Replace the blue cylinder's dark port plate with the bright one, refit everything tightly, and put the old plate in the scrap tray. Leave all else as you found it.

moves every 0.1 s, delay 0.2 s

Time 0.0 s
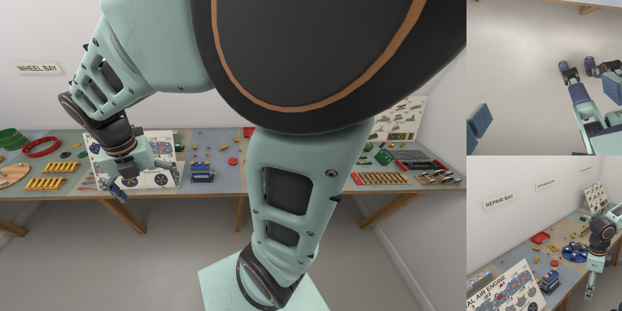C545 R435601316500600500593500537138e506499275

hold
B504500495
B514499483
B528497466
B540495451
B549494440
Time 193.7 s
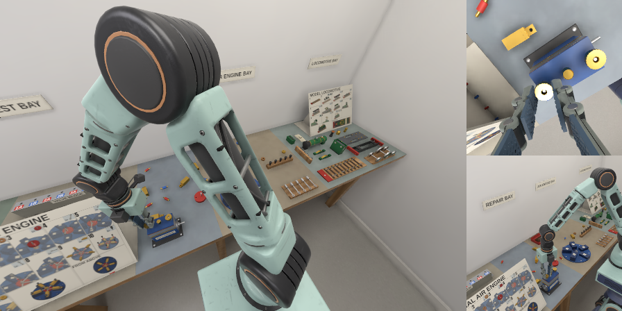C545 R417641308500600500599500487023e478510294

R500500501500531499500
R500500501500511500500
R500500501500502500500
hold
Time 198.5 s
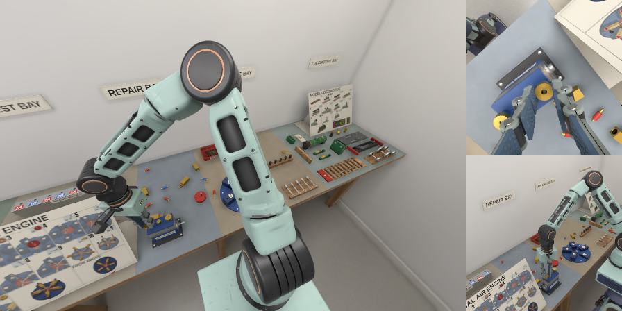C545 R417641308500600500403500522023e488521321

R499501500501554499500
R499501500501553499500e493491482
R499501501500554500500
R499501501500553500500
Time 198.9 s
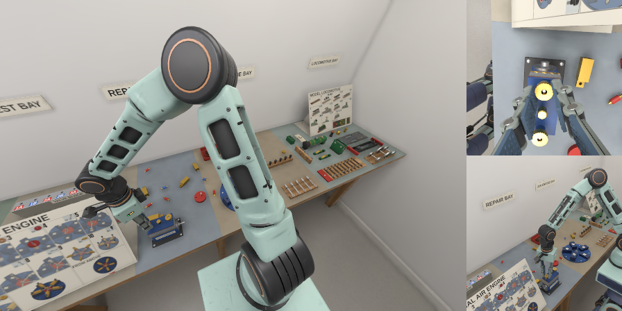C545 R417641308500600500441500581023e485517314

R499501501500554500500
R499501501500554500500
R499501501500554500500
R499501501501554500500
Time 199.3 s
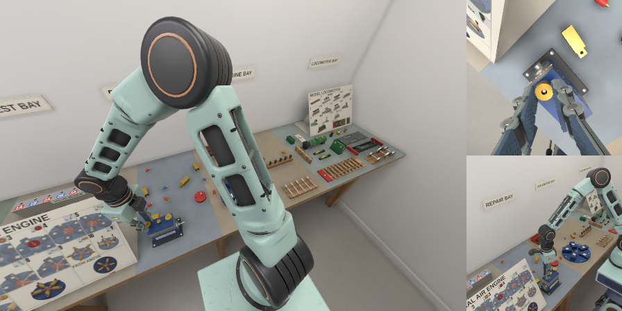C545 R417642308500600500528500596023e482513304

R499501501501554499500
R499501501500554499500e495498488
R499501501500554500500
R499501501501554500500
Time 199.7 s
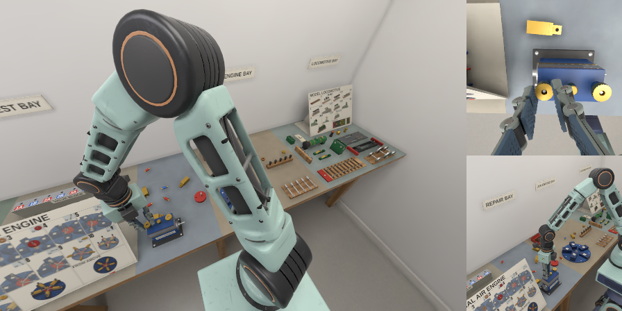C545 R417641308500600499589500546023e480511298

R500501501501554500500
R500501501500553500500
R500501501500550499500
R500501501500532499500
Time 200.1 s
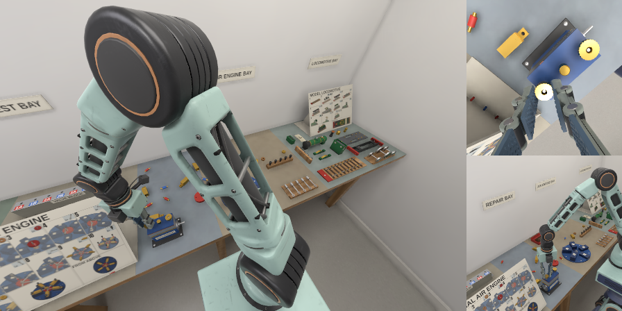C545 R417641308500600499594500467023e478510292

hold
hold
hold
R500500501500491500510
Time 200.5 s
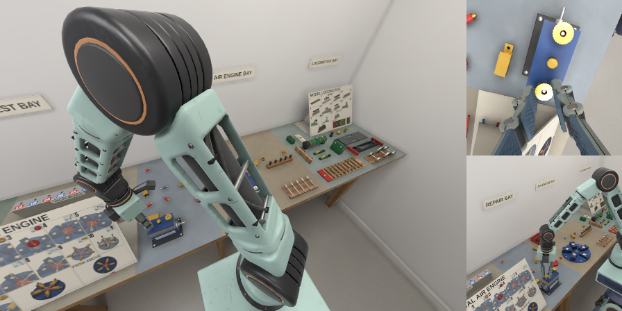C545 R417641308500600499581500442023e477510290

R500499501500480500500
R500499501501466500500
R500499500500453500500
R500499499500448500500e505502516
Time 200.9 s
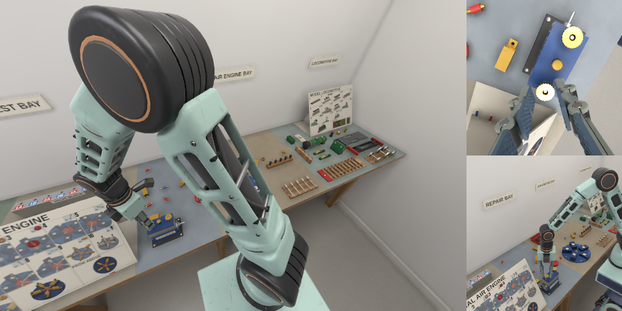C545 R417641308500600500591500459033e478510290

R500500500500447500500
R501501500500447500500
R500501499500447500500
R500500500500447500500
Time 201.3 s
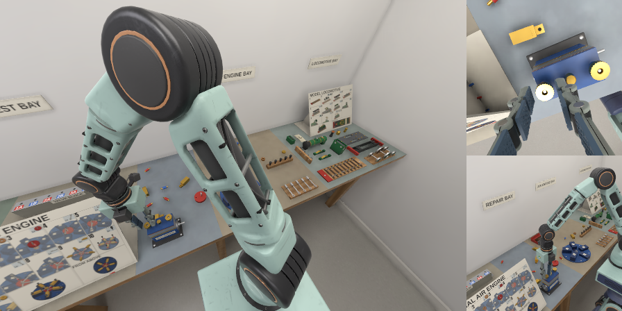C545 R417641308500600500589500545033e480511298

R500500500500446500500
R500500500500447500500
R500500500500447500500
R500500500500447500500e507507519
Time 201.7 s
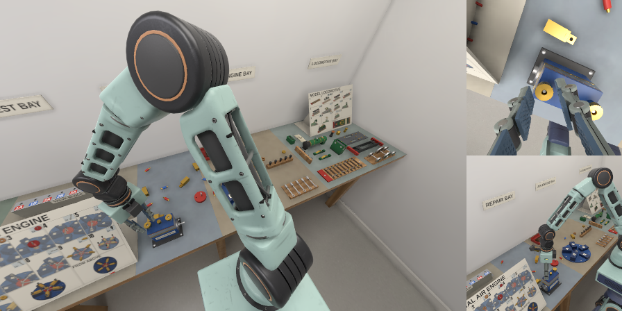C545 R417641308500600500530500596033e482513303

R500500500500447500500
R500500500500447500500
R500500500500447500500
R500500500500446500500
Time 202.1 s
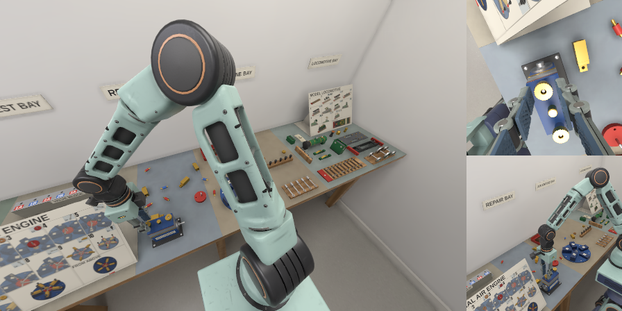C545 R417641308500600500452500588033e485516311

R500500500500448500500
R500500500500447500500e507513523
R500500500500447500500
R500501501499447500500
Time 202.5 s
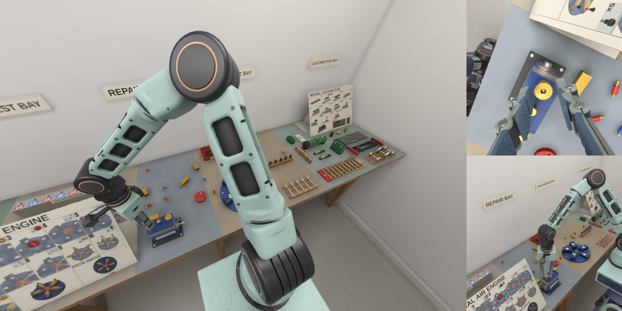C545 R417641308500600501403500525033e488521320

R500501500500447500500
R500500500500447500500
R500500499500447500500
R500500500500448501500
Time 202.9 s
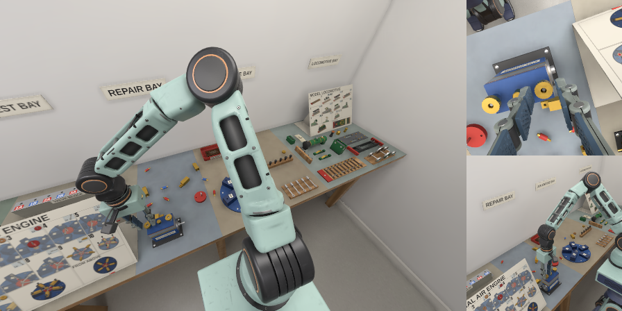C545 R417641308500600500410500456033e489526326

R500500500500446501500e505520519
R501501501500446500500
R500502501500450500500
R500502500500466500500
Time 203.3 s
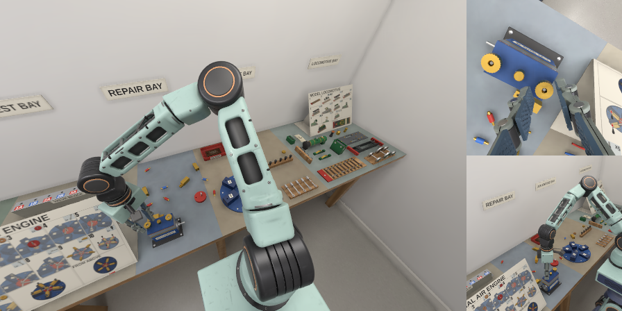C545 R417641308500600500469500405033e491533334

R500501499500485500479
R500501499500503500500
R500501500500517500500
R500500501500532500500e498491493
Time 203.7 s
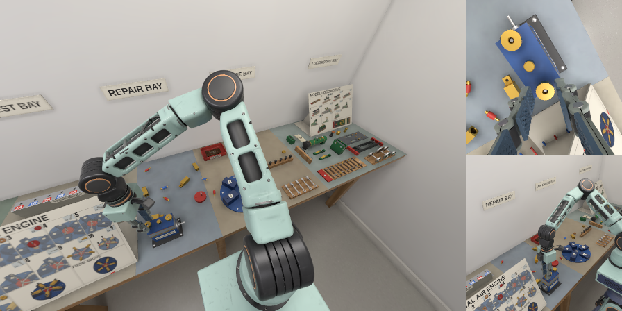C545 R417642308500600500507500400024e492538338

R500500501500545500500
R500500501500549500500
R500500501500550499500
R500500501500550499500
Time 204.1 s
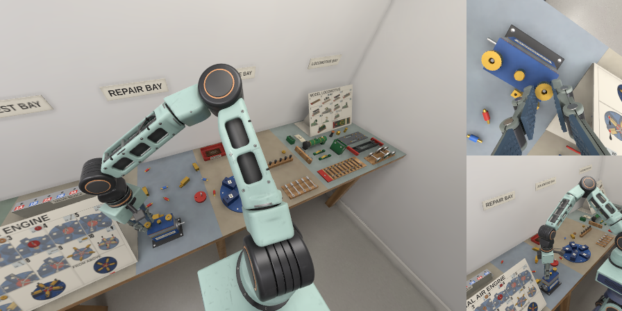C545 R417642308499600500449500414023e491533334

R500500501500551500500e496485483
R500500501501551500500
R500500501501551499500
R499500501500551499500
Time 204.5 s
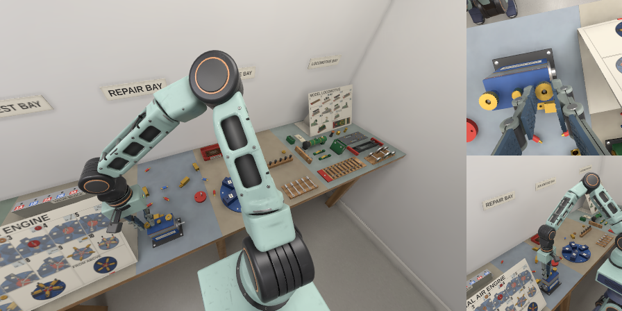C545 R417642308500600500404499473023e489525326

R499500501500550499500
R499500501501551500500
R499500500501551499500e494490482
R499500501500550499500
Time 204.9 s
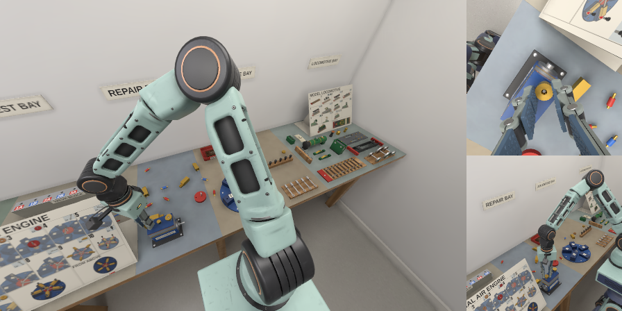C545 R417642308500600500412500548023e486519318

R499500501500550500500
R499501501500550500500
R499501501500550500500
R499501501500550499500
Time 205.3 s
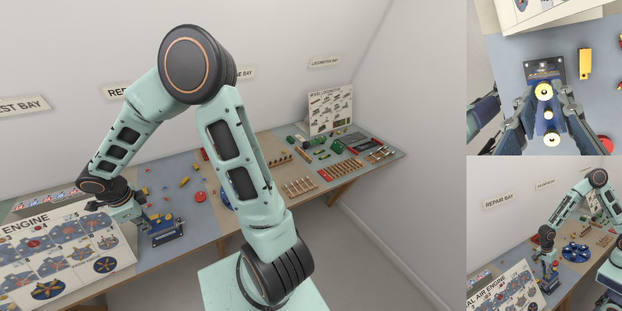C545 R417642308500600500469500595023e484515310

R499501501500550499500
R499501501501550500500
R499501501501551500500
R499501501500551500500
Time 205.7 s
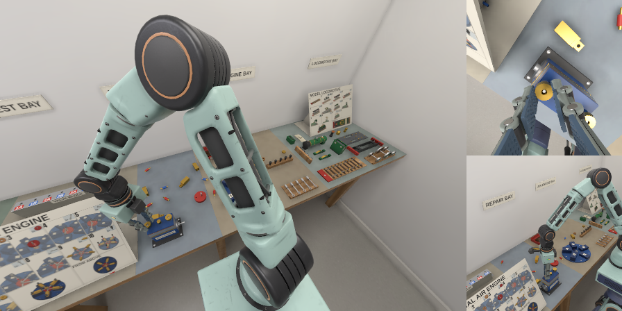C545 R417642308500600500534500594023e482513305

R499501501500548500500e496497490
R499501501500536500500
R500501501500522500500
R500501500500510500500
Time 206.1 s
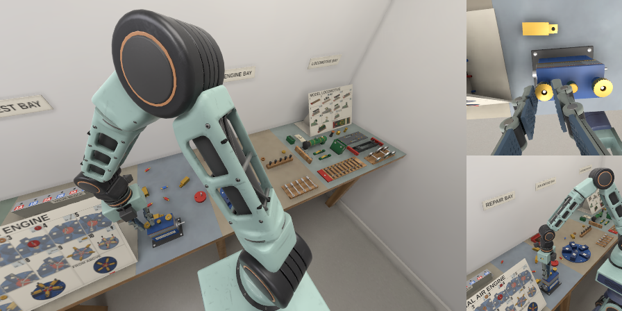C545 R417642308500600500589500545023e480512298

hold
hold
R500501500500501500514
hold
hold
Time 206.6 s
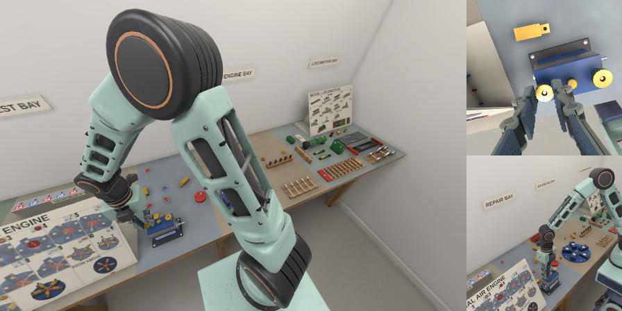C545 R417642308500600500593500538023e480511297

hold
R500498500
R500493500
R500486500
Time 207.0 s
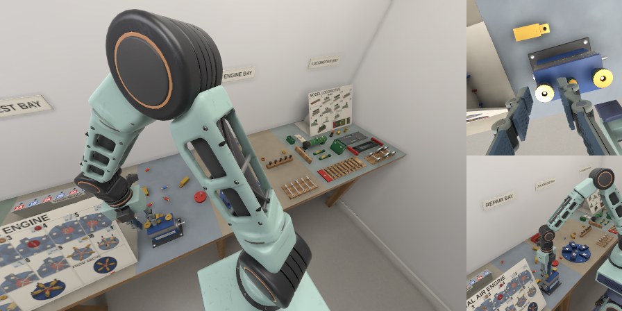C545 R417642308500600500593500537037e479511297

R500474500
R500463500500500500540
R500457499500500500540
R500459499500500499540
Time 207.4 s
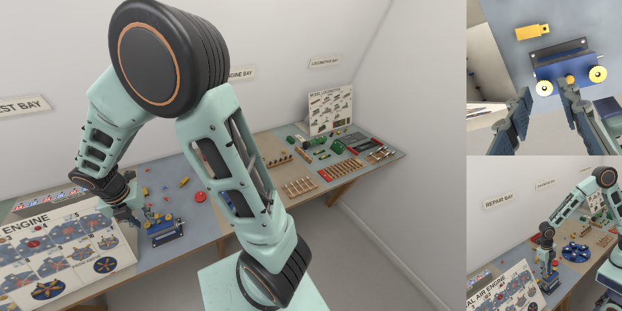C545 R417633308500600500593500537037e485507293

R500470500500500499540
R500482500500500500535
R500492500
hold
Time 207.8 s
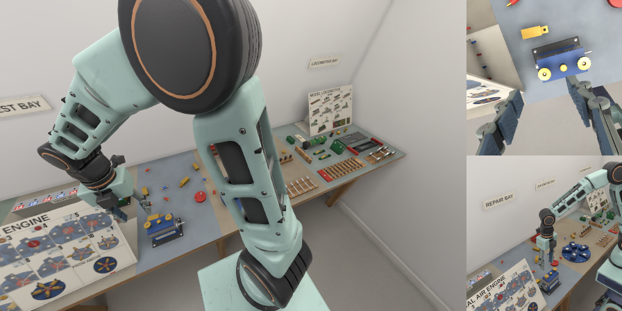C545 R417618308500600500593500537076e491504288

hold
hold
hold
hold
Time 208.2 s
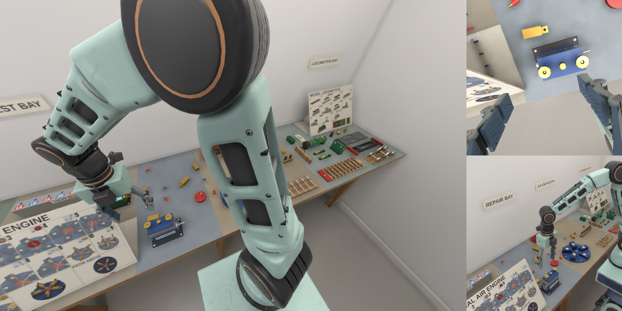C545 R417617308500600500593500537091e491504288

hold
hold
hold
hold
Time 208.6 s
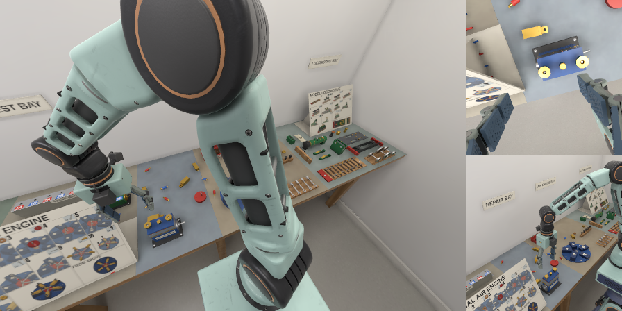C545 R417617308500600500593500537091e491504288

hold
hold
hold
hold
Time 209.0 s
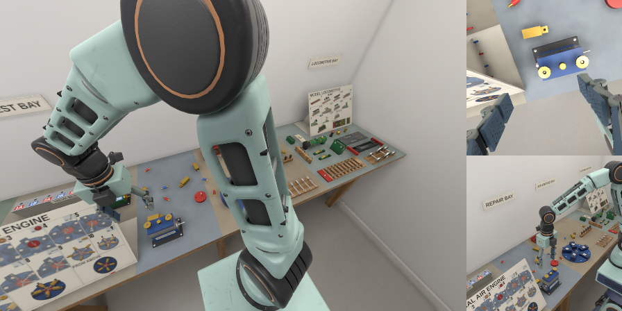C545 R417617308500600500593500537091e491504288

done
